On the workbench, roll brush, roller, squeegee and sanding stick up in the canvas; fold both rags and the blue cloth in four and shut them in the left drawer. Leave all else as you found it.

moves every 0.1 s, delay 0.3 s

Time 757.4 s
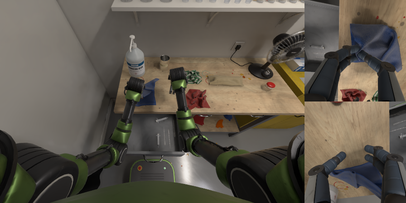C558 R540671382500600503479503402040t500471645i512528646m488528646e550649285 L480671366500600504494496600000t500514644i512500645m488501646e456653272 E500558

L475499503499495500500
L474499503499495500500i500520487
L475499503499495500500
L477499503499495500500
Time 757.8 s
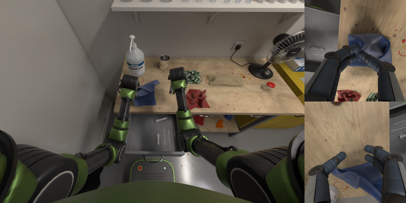C558 R540671382500600503479503402040t500471645i512528646m488528646e550649285 L471669368500600503488497599000t500514644i512500645m488501646e454653274 E500558

L480499503499496500500
L484499502499497500500
L488499501
hold
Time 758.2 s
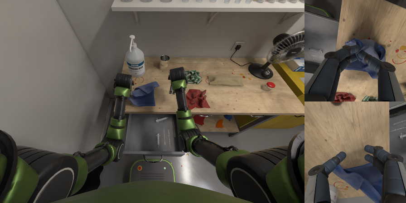C558 R540671382500600503479503402040t500471645i512528646m488528646e550649285 L462669369500600501482499598000t500514644i512500645m488501646e452653275 E500558

hold
hold
hold
L500499499500499500500
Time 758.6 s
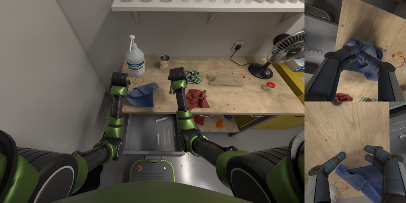C558 R540671382500600503479503402040t500471645i512528646m488528646e550649285 L457669370500600500480500598000t500514644i512500645m488501646e451653276 E500558

hold
hold
hold
R494501496t500505500i500495500m500496500
R488503493500499500500
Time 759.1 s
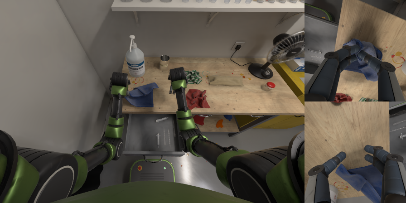C558 R540671382500600503479503402040t500471645i512528646m488528646e550649285 L457669370500600500479500598000t500514644i512500645m488501646e451653276 E500558

R480505489500497500500t500505500i500495500m500496500
R476507486499496500500t500501500i500499500m500499500
R473508485499496500500t500508498i500494499m500494499
R471510485499496500500t500501500i500499500m500498500
R471511486499496501500t500507498i500495499m500495499
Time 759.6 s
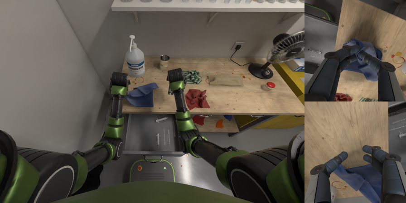C558 R536672381500600503481503402031t500475645i512524646m488525646e549649283 L457669370500600500479500598000t500514644i512500645m488501646e451653276 E500558

R471512486499496501500t500498501i500501501m500500501
R472512487499496501500
R471512487499496500500
R472513487499496500500i500501500
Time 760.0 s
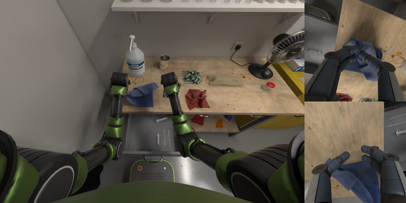C558 R526675376500600502486502401024t500479645i512521646m488521646e547651280 L457669370500600500479500598000t500514644i512500645m488501646e451653276 E500558

R472513487499496500500t500499500
R471513488500496500500
R471513489500496500500
R471514489500496501500
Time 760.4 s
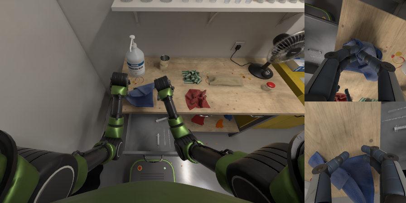C558 R516680372500600500491500400026t500478645i512521647m488522647e545651277 L457669370500600500479500598000t500514644i512500645m488501646e451653276 E500558

R474515490500497501500
R481518493500497500500
R489519496
R495517497
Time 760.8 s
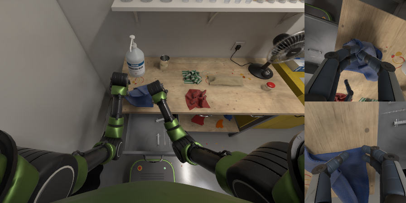C558 R506685368500600500495500400027t500477645i512522647m488522647e542652275 L457669370500600500479500598000t500514644i512500645m488501646e451653276 E500558

R499513498
R500508499
hold
hold
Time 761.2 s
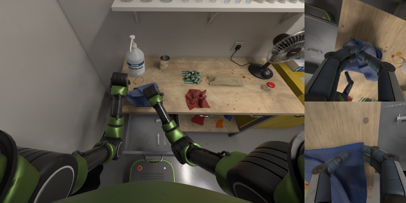C558 R501691366500600500498500400027t500477645i512522647m488522647e541652274 L457669370500600500479500598000t500514644i512500645m488501646e451653276 E500558

hold
R501502499
R501504499
R501506499
R500506499
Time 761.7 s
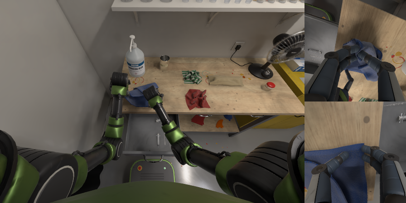C558 R500694366500600500498500400027t500477645i512522647m488522647e541652274 L457669370500600500479500598000t500514644i512500645m488501646e451653276 E500558

R500505499
R500504499
R500503498
R500504498
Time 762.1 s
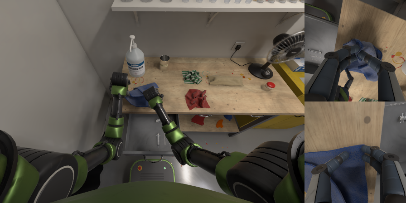C558 R501696366500600500498500400027t500477645i512522647m488522647e542652273 L457669370500600500479500598000t500514644i512500645m488501646e451653276 E500558

Rm500501500
Ri500501500
hold
hold
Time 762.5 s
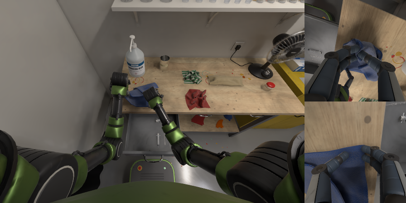C558 R500696366500600500498500400027t500477645i512521646m488521646e542652274 L457669370500600500479500598000t500514644i512500645m488501646e451653276 E500558

Rt500504500i500496500m500496500
hold
Rt500504500
Rt500504500i500496500m500496500
Rt500504501i500496501
Rt500504501m500496501
Rt500505500i500496500
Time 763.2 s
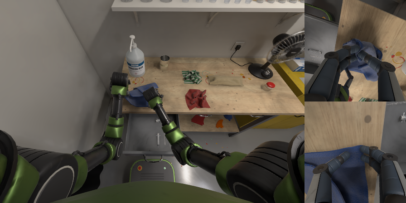C558 R500696366500600500498500400021t500480645i512518646m488519646e542652274 L457669370500600500479500598000t500514644i512500645m488501646e451653276 E500558

Rt500506500i500495500m500496501
Rt500506500i500495500m500495500
Rt500505500i500495500m500495500
Rt500501500i500494500m500494500
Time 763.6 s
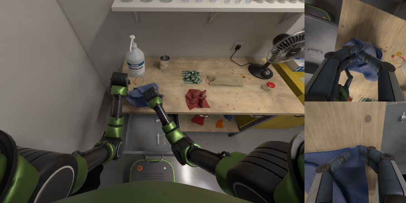C558 R500696367500600501498501400013t500484646i512515647m488515647e542652274 L457669370500600500479500598000t500514644i512500645m488501646e451653276 E500558

Rm500495500
Rt500501499i500498499m500494500
Rm500494499
Rm500494499
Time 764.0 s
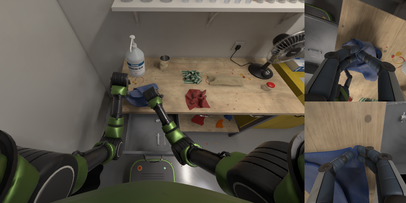C558 R500696367500600501498501400006t500488646i512512647m488510647e542652274 L457669370500600500479500598000t500514644i512500645m488501646e451653277 E500558

R502504499t500507497i500495498m500495498
Rt500519491i500485494m500487493
Rt500529483i500477489m500478488
Rt500530480i500477487m500476486
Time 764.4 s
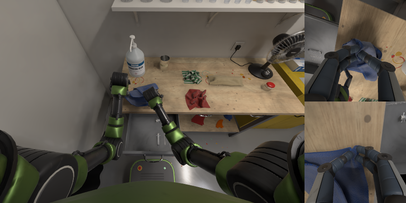C558 R500696367500600500498500400004t500487646i512511647m488506647e542652274 L457669370500600500479500598000t500514644i512500645m488501646e451653277 E500558

Rt500530481i500479488
hold
Rt500529482i500480489m500477487
hold
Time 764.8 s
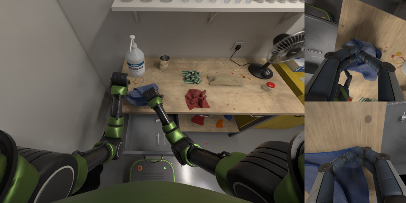C558 R500696366500600500498500400000t500490644i512505644m488504646e542652274 L457669370500600500479500598000t500514644i512500645m488501646e451653276 E500558

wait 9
R501501498
R501498498
R501495498
R501491499
R500487499
R500483499
R500479499
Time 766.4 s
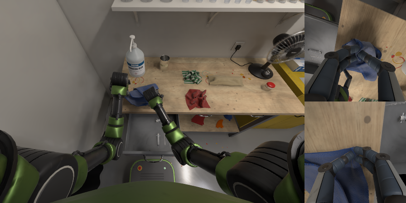C558 R501696366500600500498500400000t500490644i512505644m488504646e542652273 L457669370500600500479500598000t500514644i512500645m488501646e451653276 E500558

R501476499
R501481499
hold
hold
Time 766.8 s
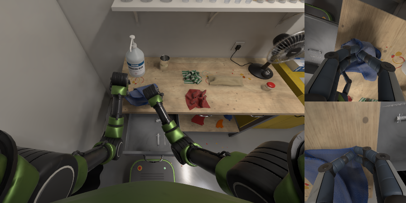C558 R500690366500600500498500400000t500491644i512505644m488504646e541652274 L457669370500600500479500598000t500514644i512500645m488501646e451653276 E500558

R500499499
R500499499
R501498499
R504495498 L501497498501499500500
R508490498501500500500 L502493497501497500500
R512483497 L504489495502495501500
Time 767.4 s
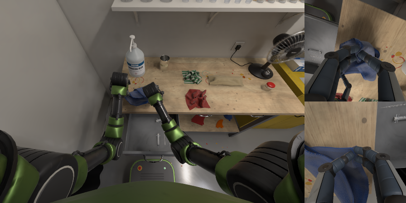C558 R501686366500600500498500400000t500491644i512505644m488504646e541652275 L457669370500600500479500598000t500514644i512500645m488501646e451653276 E500558

R516478497502501500500 L504485494502493501500
R518475497 L505484494503493501500
R518474497502502500500 L506483494503493501500
R518474497 L506482494503493501500
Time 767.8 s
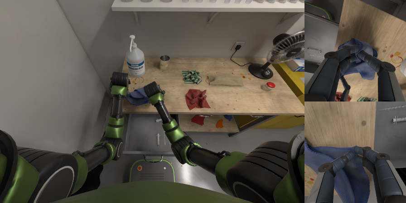C558 R502684366500600501498501400000t500491644i512505644m488504646e542652274 L458668369500600501477499597000t500514644i512500645m488501646e452653276 E500558

R518474498502501500500 L506481495503493501500
R518474498502501500500 L506480496503494502500
R517474498502501500500 L507480496503495502500
R517474498503502500500 L508479496504495502500
